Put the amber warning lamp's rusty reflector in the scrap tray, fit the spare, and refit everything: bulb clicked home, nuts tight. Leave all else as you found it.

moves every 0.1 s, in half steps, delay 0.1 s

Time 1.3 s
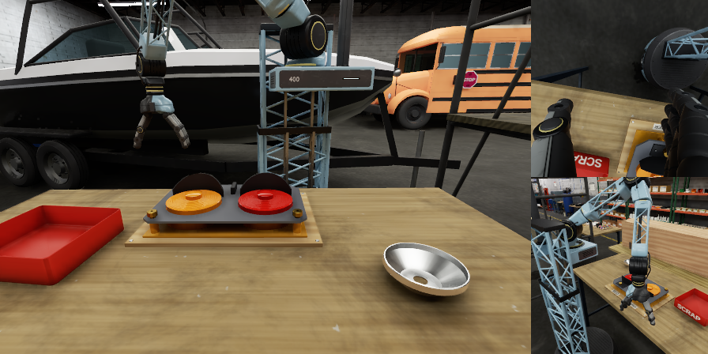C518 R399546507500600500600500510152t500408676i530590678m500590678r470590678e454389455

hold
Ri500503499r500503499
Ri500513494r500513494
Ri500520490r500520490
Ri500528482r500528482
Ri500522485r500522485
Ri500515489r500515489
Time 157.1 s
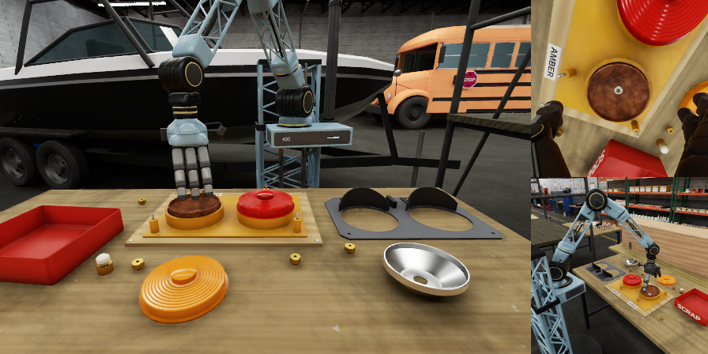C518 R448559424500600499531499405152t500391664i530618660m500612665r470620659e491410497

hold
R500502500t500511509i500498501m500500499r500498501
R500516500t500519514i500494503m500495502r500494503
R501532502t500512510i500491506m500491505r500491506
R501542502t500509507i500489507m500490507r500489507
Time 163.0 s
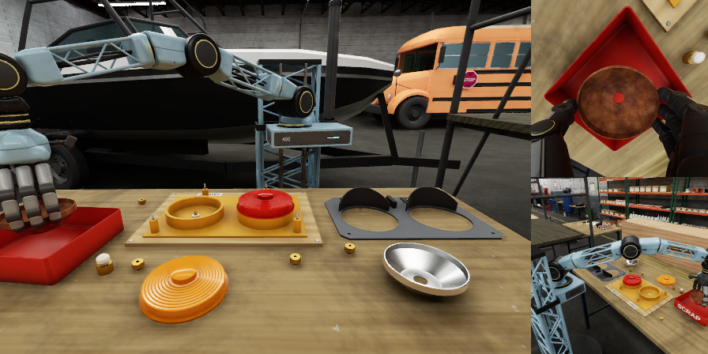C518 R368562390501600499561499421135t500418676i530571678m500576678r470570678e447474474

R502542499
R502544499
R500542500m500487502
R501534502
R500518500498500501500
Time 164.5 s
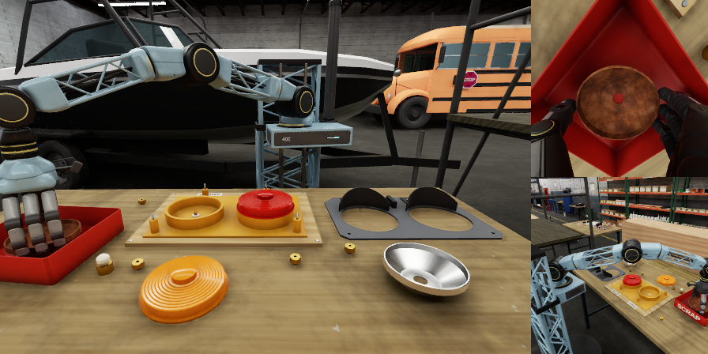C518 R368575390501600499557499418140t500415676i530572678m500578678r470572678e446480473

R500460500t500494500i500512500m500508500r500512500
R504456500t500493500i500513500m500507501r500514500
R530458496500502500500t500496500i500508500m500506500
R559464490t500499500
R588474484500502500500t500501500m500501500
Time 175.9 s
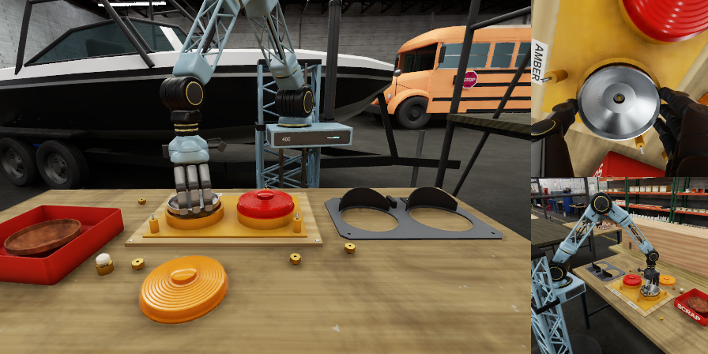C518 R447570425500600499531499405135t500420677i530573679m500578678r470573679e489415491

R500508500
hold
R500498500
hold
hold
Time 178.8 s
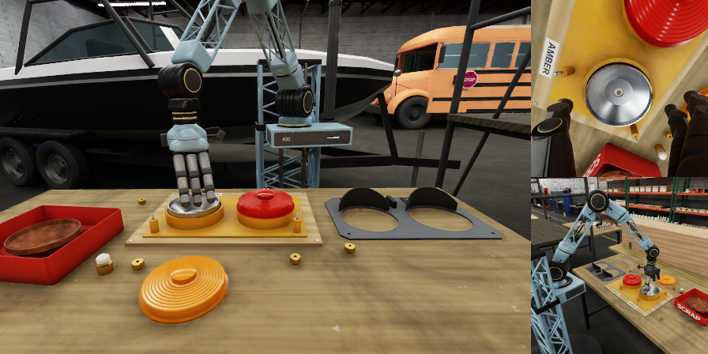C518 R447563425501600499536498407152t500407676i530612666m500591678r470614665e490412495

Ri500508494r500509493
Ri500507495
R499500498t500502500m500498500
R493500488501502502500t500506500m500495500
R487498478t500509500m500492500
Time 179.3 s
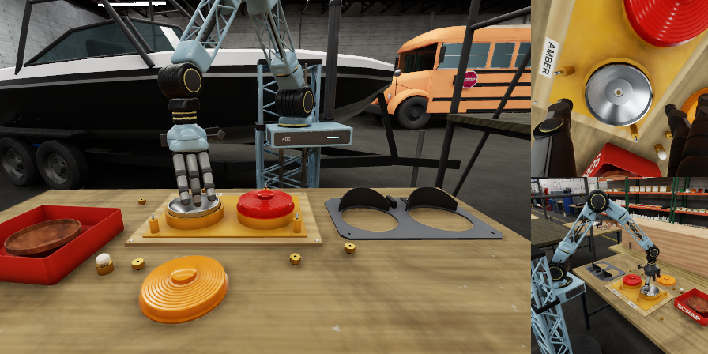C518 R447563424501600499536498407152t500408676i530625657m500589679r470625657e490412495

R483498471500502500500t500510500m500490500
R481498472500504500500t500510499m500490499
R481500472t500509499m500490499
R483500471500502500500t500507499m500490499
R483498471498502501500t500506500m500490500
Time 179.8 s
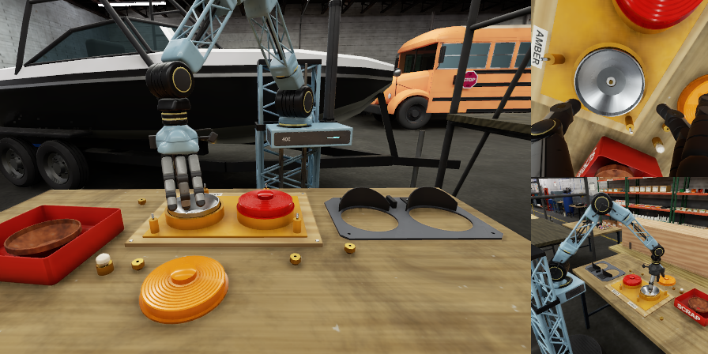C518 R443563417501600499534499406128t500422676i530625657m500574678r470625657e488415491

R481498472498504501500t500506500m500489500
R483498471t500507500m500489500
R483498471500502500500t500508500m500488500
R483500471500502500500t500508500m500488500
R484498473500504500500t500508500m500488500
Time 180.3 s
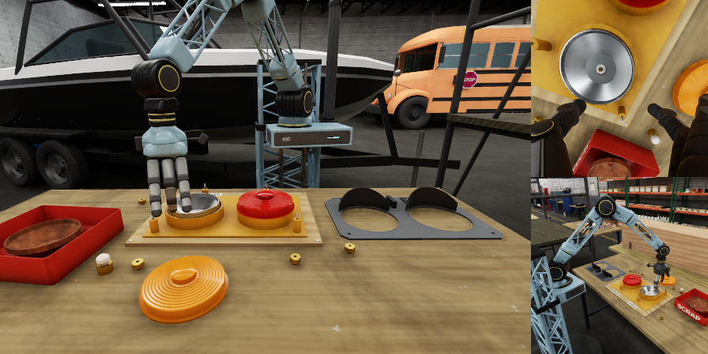C518 R438562409500600499531499405103t500431676i530625657m500558678r470625657e486420486

R481498472t500509500m500488500
R481498472500502500500t500509500m500488500
R483500471500502500500t500509500m500488500
R484500473t500510500m500488500
R484498473498504501500t500509500m500488500
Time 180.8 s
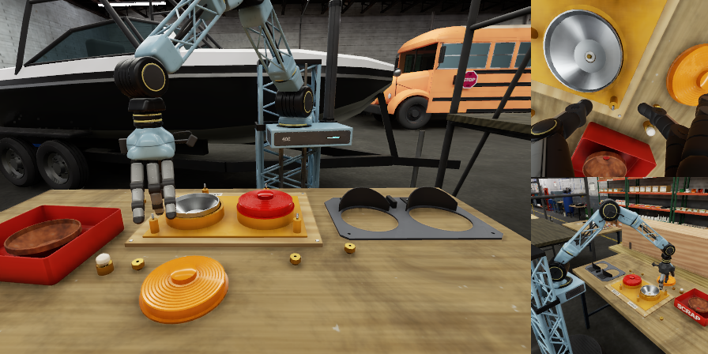C518 R433562401501600500529499404074t500443676i530625657m500540678r470625657e484425482

R481498472498504501500t500510500m500495500
R483498471t500510500m500495500
R483500471500502500500t500511500m500497500
R483500471500504500500t500512500
R484500473t500512500
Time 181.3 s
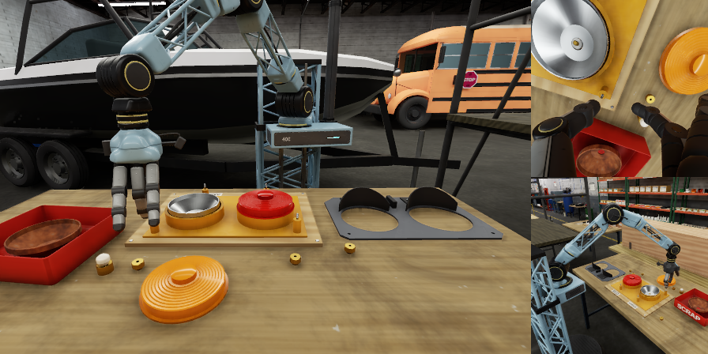C518 R428562394501600499526499404051t500456676i530625657m500531678r470625657e481430477

R481500472500502500500t500501500m500497500
R481502472t500505499i500498502m500490498r500496503
R483504471498504501500t500503500i500499500m500500501r500500499
R484506473t500506500m500502501r500501499
R484506473501502502500t500502500m500502500r500502498
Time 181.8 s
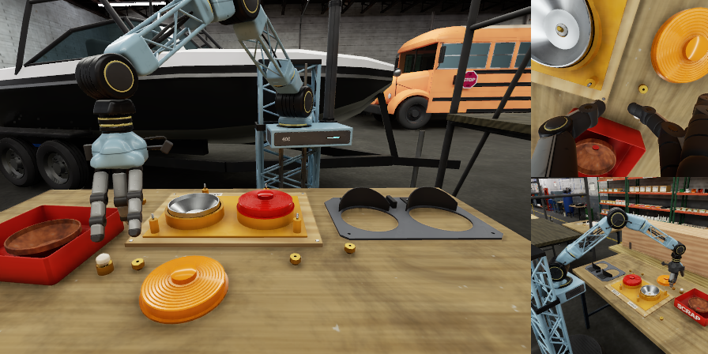C518 R423562386501600499524499403037t500465676i530623659m500525678r470622658e478437472

R481508472501502502500t500503500i500505496m500503500r500501499
R484510473500502500500i500505496
R485510474498504501500m500502500
R482512474i500503497
R484514473500502500500
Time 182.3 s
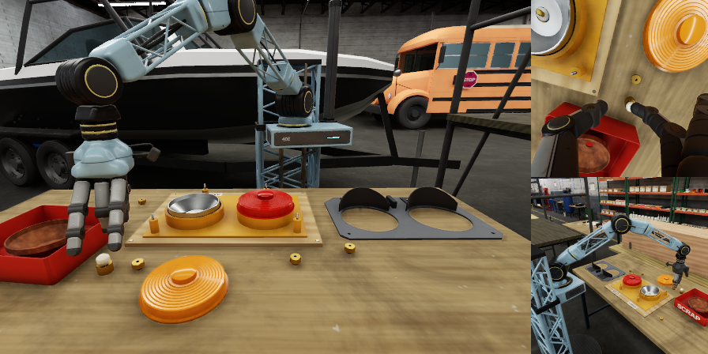C518 R418565379500600500521500402038t500468676i530624658m500529678r470624657e476445467

R485516474500502500500
R485514474
R485512474500502500500
R484514477
R490510487498502501500
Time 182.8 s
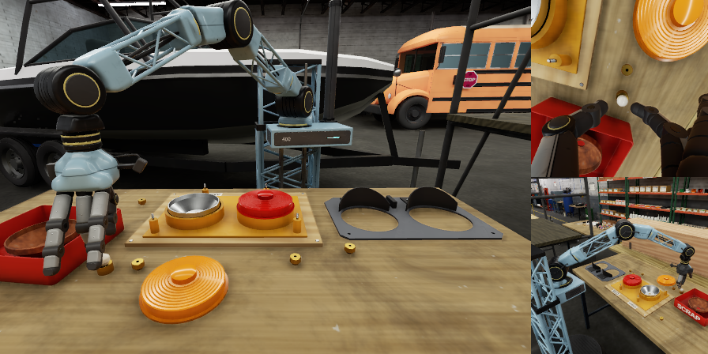C518 R414568372500600500519500402037t500468676i530625657m500529678r470624657e473456462

R497502495
hold
R502500499500500500500
hold
R500502500
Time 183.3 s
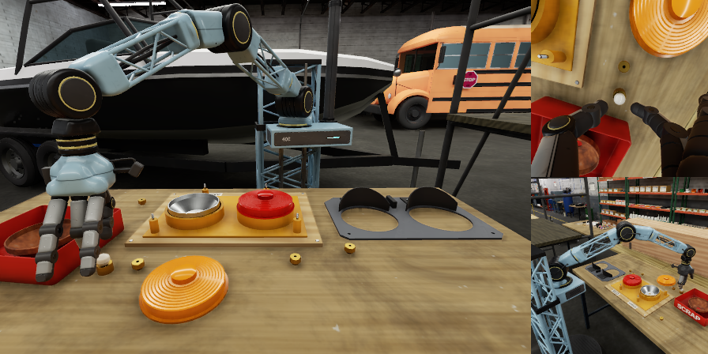C518 R413569370500600500519500402037t500468676i530625657m500529678r470624657e472458461

R499520498
R498540497
R501548497
R502540499
R500522500
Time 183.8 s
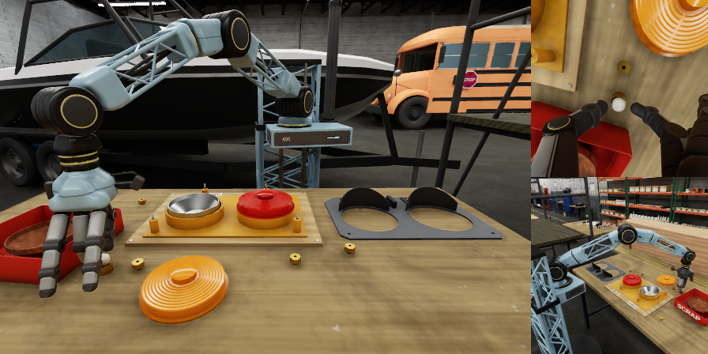C518 R413577370500600500519500402037t500468676i530625657m500529678r470624657e471462460

R500510500
hold
R501498502
hold
hold
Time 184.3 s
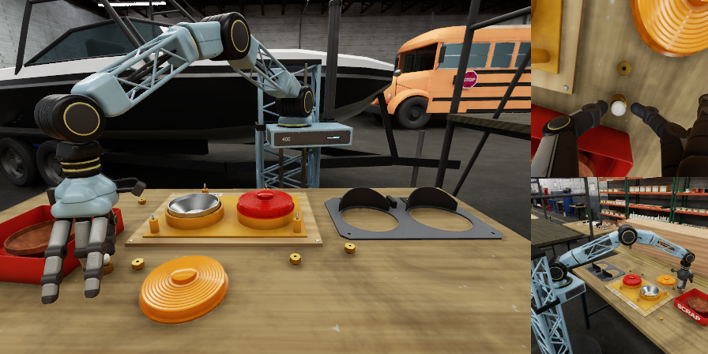C518 R413579370500600500519500402037t500468676i530625657m500529678r470624657e471464459

Rt500504500m500497500
Rt500507500m500493500
Rt500510500m500490500
Rt500501500m500499500
Rt500508498i500497503m500489497r500499501
Rt500518493i500493506m500475489r500497503
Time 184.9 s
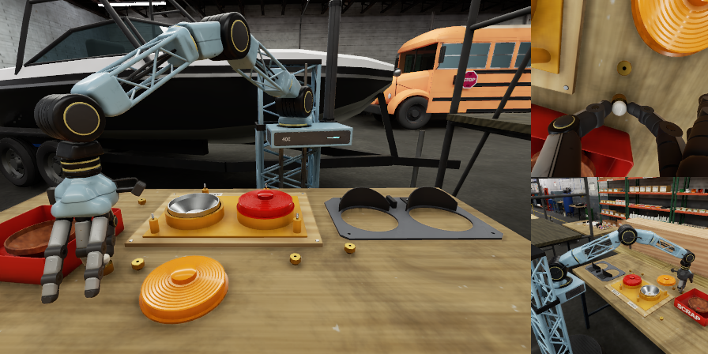C518 R413579370500600500519500402024t500475676i530625657m500523678r470624657e471464459

Rt500528488i500493506m500461480r500494505
Rt500527488i500492506m500462480r500492506
Ri500492506r500492506
Ri500492506r500492506
Ri500492505r500492505
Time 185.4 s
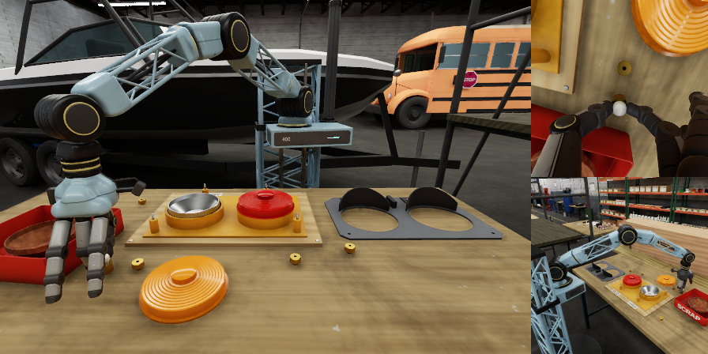C518 R413579370500600500519500402017t500479675i530614665m500519677r470616663e471464459

Ri500492505r500492505
Ri500492505r500492505
R501492502i500492505r500494504
R503476505i500492504r500494504
R514458520500498500500r500494504
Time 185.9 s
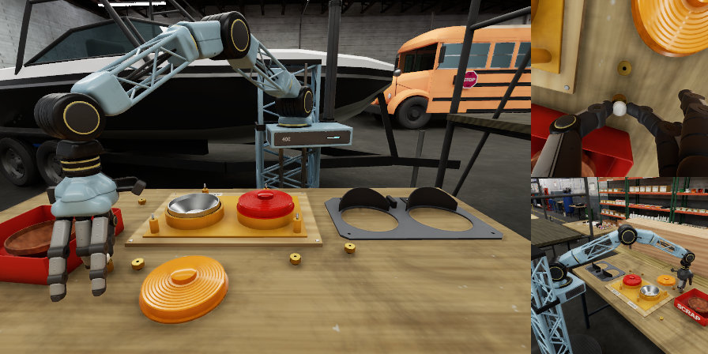C518 R413578370500600500519500402017t500479675i530602673m500519677r470605671e471463459

R530446545i500496502r500493504
R542438566500496500500i500496502r500493504
R548436576500494500500
R551440581502494499500
R553448585502494499500
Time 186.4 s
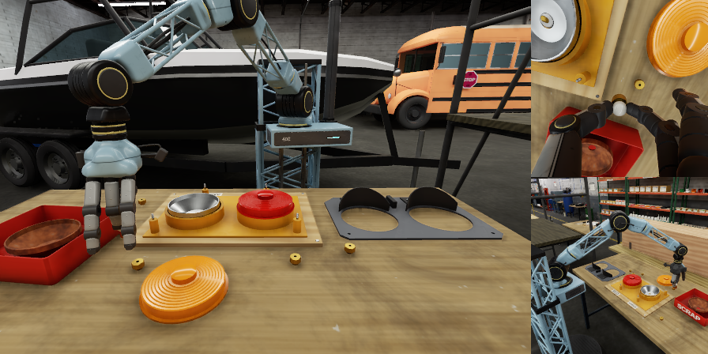C518 R422564385499600499522499403017t500479675i530596676m500519677r470596676e477442469

R556460590502494499500
R558478593502494499500
R561496594502494499500
R561508594503494498500
R559520591503494498500
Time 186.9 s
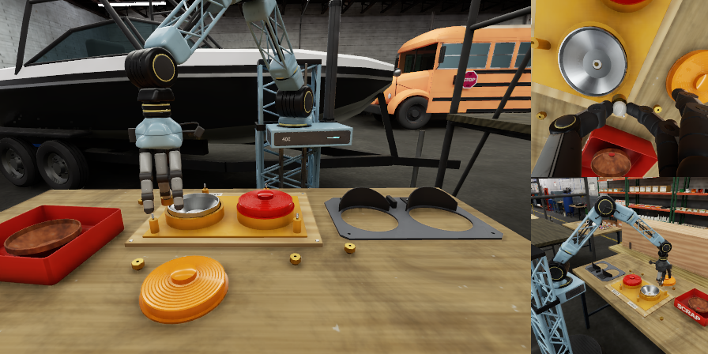C518 R438557409499600499528499404017t500479675i530595676m500519677r470596676e487419486

R552534583502494499500
R539546561
R517552529502498499500
R504544507
hold
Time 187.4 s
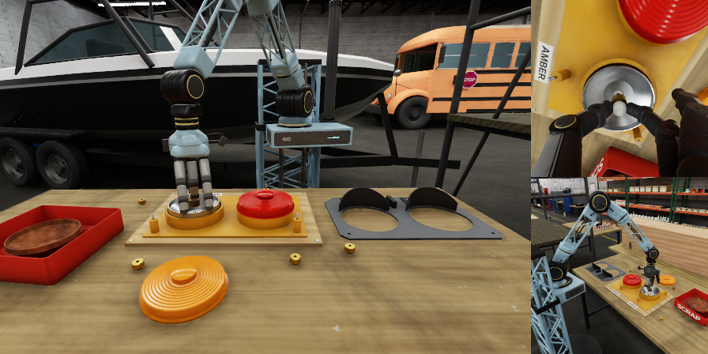C518 R448568424500600500531500405017t500479675i530595676m500519677r470596676e491413492

hold
hold
R499500498
hold
R500500500
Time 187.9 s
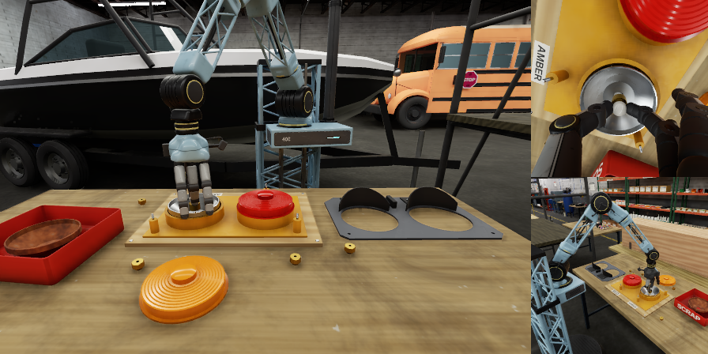C518 R448569424500600500531500405017t500479675i530595676m500519677r470596676e490415491

R501504502
R501510502
R501512502
R501512502
R501512502
R500512500
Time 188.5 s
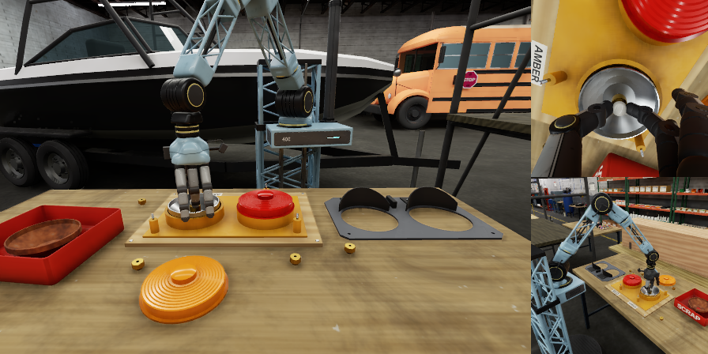C518 R448571425500600500531500405017t500479675i530595676m500519677r470596676e489415490

R500510500
R500510500
R500510500
R500500500
hold
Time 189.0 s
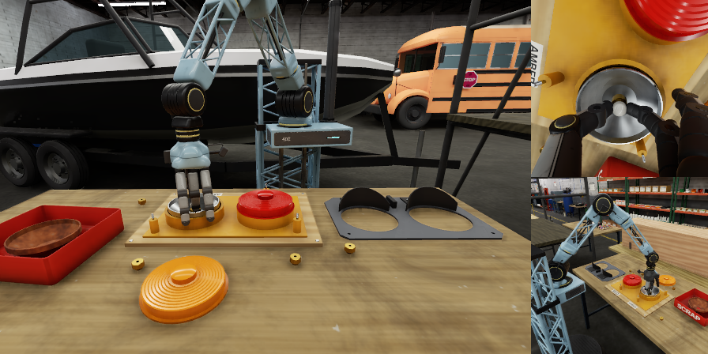C518 R448574425500600500531500405017t500479675i530595676m500519677r470596676e488417489

hold
hold
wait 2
R500506500
R500510500
R500514500
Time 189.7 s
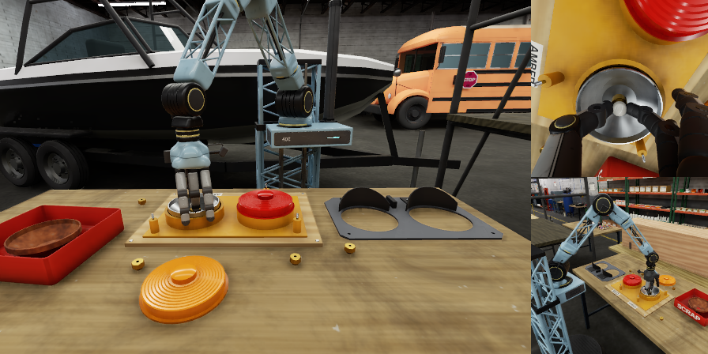C518 R448574425500600500531500405017t500479675i530595676m500519677r470596676e488417489

R500518500
hold
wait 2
R502512499
R502506499
R502504499
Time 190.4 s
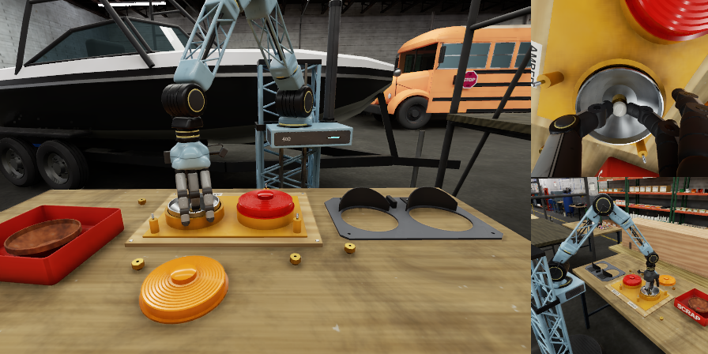C518 R448574425500600500531500405017t500479675i530595676m500519676r470596676e488417488

R502502499
R502500499
R500498500
hold
hold
hold
R502496499
hold
hold
R500500500
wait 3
R500498500500498500500t500516494m500476490r500499500
R500496500500496500500t500503499m500495499r500499500
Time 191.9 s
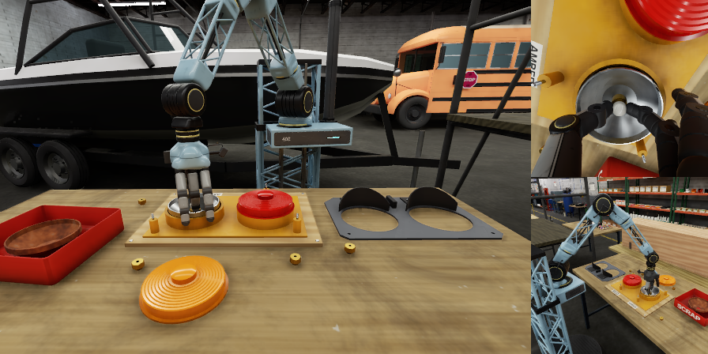C518 R448574425500600500531500405017t500479675i530595676m500519677r470596676e488417489

R500496500500496500500t500499500m500501500r500501500
R500498500500496500500r500501500
R500500500500494500500t500500499
R500498500t500500499m500500499
R500486500t500497500m500503500
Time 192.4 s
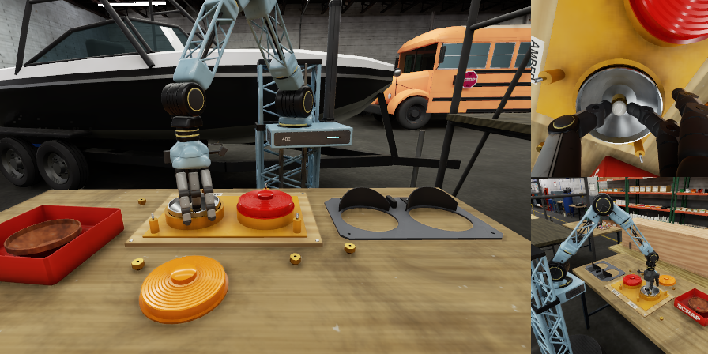C518 R448574425500600500536500407022t500476675i530595676m500521677r470596676e487417489

R501474502t500491500i500513493m500509500r500513493
R501464502t500487501i500517491m500513501r500517490
R502462496t500486501i500517490m500514501r500517490
R506468471t500488501i500515489m500512501r500516489
R510478443t500492500i500512491r500513490
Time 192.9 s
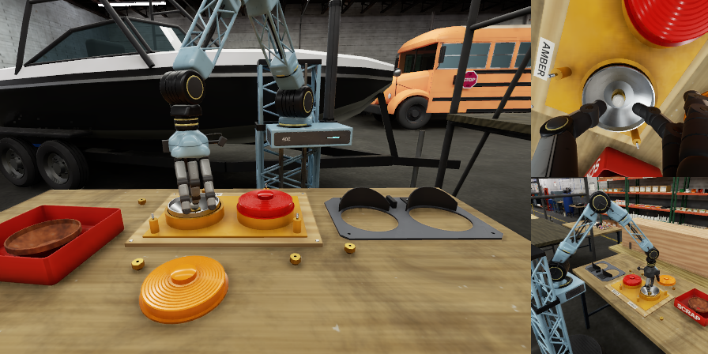C518 R448566424500600499536499407047t500464676i530611668m500534678r470612667e490413493

R514492415t500495500i500511491r500510492
R516498399500502500500i500507494m500502500
R518502394r500504496
R518502394498502501500i500503497r500502498
R518504394498502501500i500503497
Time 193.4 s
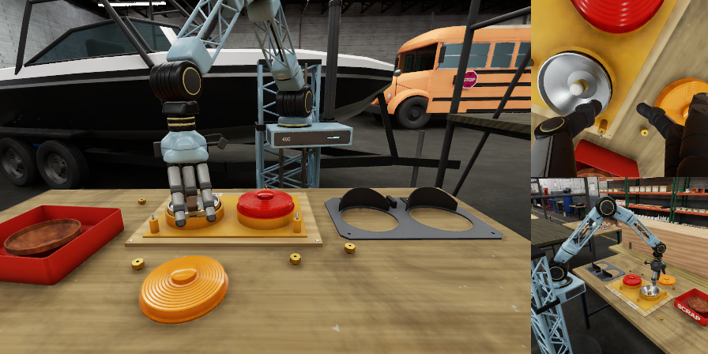C518 R452564400500600500535500406059t500458676i530620661m500540678r470623658e491420482

R518506394497504499500r500503497
R518508394
R516510395i500503497
R517510396498502501500i500503497
R516512402i500503497
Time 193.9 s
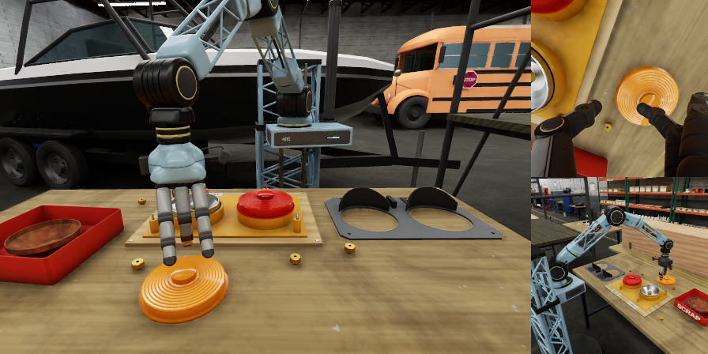C518 R456566371501600500533500405059t500458676i530618662m500540678r470622659e493436466

R513510420497502499500i500503497
R508506444
R504502472
R502500492498500501500
hold
